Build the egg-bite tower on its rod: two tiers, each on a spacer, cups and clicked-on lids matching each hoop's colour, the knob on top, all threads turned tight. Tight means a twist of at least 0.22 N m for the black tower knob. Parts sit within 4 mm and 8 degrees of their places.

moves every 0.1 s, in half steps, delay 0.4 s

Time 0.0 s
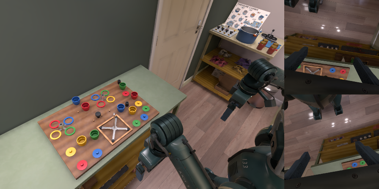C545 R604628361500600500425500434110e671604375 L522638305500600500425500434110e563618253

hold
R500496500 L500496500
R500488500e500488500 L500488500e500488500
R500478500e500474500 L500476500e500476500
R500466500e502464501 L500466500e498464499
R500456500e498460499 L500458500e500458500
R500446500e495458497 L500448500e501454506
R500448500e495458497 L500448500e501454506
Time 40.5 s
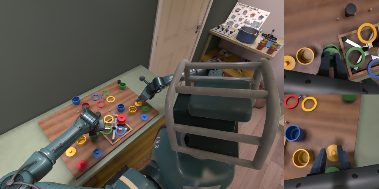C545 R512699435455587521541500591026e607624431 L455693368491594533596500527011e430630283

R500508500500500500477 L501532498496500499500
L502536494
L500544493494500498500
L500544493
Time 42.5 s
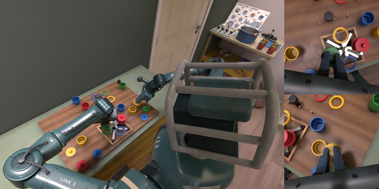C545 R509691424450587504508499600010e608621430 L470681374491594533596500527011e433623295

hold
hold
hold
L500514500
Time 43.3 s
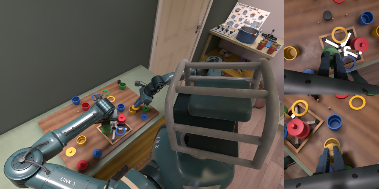C545 R507692416450587496490500600010e605620431 L470682375491594533596500527011e433624295

L500522500
L500514500
hold
hold
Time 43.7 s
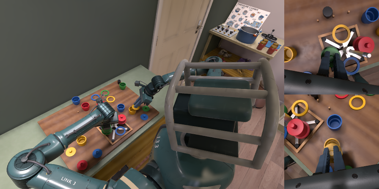C545 R507692416450587496490500600010e605620431 L470688375491594533596500527011e433626295

hold
R482506497 L500500500500500500516
R468510497
R474514499
R491514499
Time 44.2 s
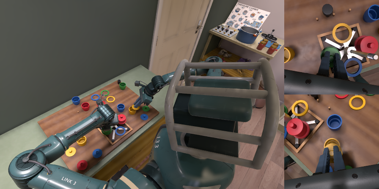C545 R507692416450587496490500600010e605620431 L470690375491594533596500527011e433628296

R500516500 L500496500
R500518500 L500492500
R502526501500500497500 L500478500
R504532501499500494500 L500466497500498500500
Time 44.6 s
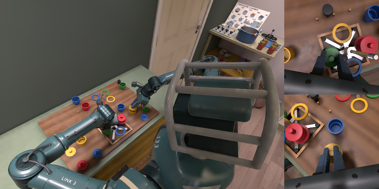C545 R503694416451587496490500600010e599620432 L470690375491594533596500527027e433628296

R507542500500500493500 L495468489503488502500e498476489
R507548500499500492500 L491478479506478502500
R507550500 L488492472508472503500
R507544500 L485502470509468504500
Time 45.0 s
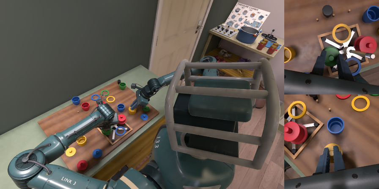C545 R502697416450587496490499600010e598622432 L470687374491594533596500527027e433626295

R504510501496500495500 L485510470509464504500
R500472497497498498500 L485516470508464503500
R485440487497490500500e493470495 L488516469508466506500
R467420474500478503500e478462496 L490516466507466507500
